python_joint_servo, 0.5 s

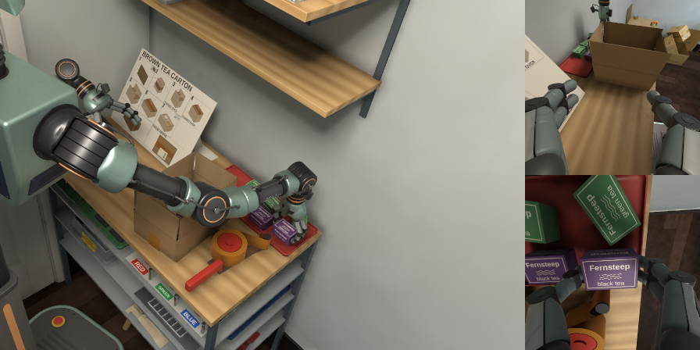R joints 38 32 46 25 -87 80, 558 -541 56, 3 -1 -100, -21 -98 0, 67, tips 0 -45 145, 12 39 147, -12 39 147. L joints 6 -2 114 59 -101 28, 444 25 223, 8 -86 -50, -100 -9 0, 99, tips 0 59 146, 12 -58 147, -12 -58 147. Torso joints 832. Base. Camera -431 -835 1178, 69 29 -67, 51 -84 16
right.servo_j([0.661, 0.564, 0.802, 0.440, -1.514, 1.398])
right.gripper.move(0.067)
right.move_thumb(0.000, -0.045, 0.145)
right.move_index(0.012, 0.039, 0.147)
right.move_middle(-0.012, 0.039, 0.147)
left.servo_j([0.112, -0.043, 1.991, 1.034, -1.770, 0.493])
left.gripper.move(0.099)
left.move_thumb(0.000, 0.059, 0.146)
left.move_index(0.012, -0.058, 0.147)
left.move_middle(-0.012, -0.058, 0.147)
torso.move(0.832)
base.move(0.000, 0.000, 0.000)

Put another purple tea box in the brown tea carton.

right.servo_j([0.650, 0.595, 0.925, 0.470, -1.624, 1.433])
right.gripper.move(0.052)
right.move_thumb(0.000, -0.033, 0.145)
right.move_index(0.012, 0.030, 0.146)
right.move_middle(-0.012, 0.029, 0.146)
left.gripper.move(0.100)
left.move_thumb(0.000, 0.060, 0.145)
